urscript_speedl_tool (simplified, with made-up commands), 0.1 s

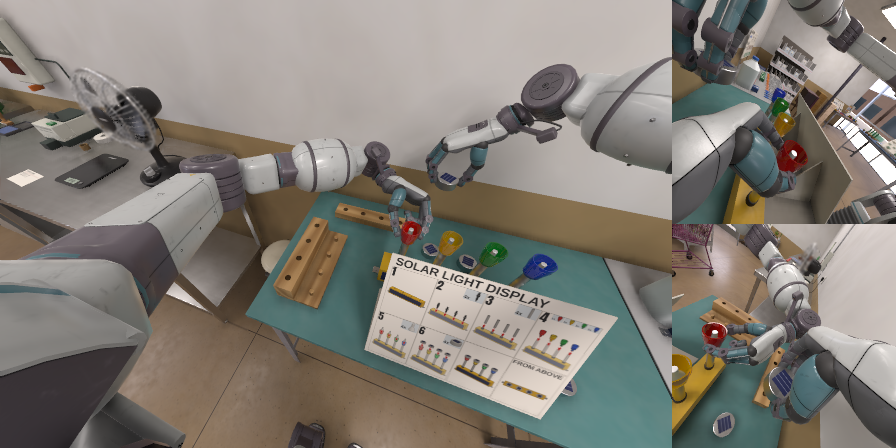R 314 387 513, 0 100 1, -93 0 38, 49, tips 21 22 153, 34 93 155, 8 90 154. L 199 468 383, -13 44 -89, -99 0 15, 21, tips 21 -28 153, 22 -85 154, 9 -54 90. Base. Camera 692, 0 75 66, 100 0 0

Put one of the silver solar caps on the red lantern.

right: speedl(in_tool([0.186, 0.079, -0.092, 0.01, -0.01, -0.44]), a=5)
right: rq_move(183)
right: set_thumb([0.000, 0.000, 0.000])
right: set_index([0.000, 0.000, 0.000])
right: set_middle([0.000, 0.000, 0.000])
left: speedl(in_tool([0.000, 0.000, 0.000, 0.00, 0.00, 0.00]), a=5)
left: rq_move(243)
left: set_thumb([-0.001, -0.013, -0.001])
left: set_index([0.005, 0.014, -0.002])
left: set_middle([0.000, -0.001, -0.017])
set_base([0.000, 0.000, 0.00])
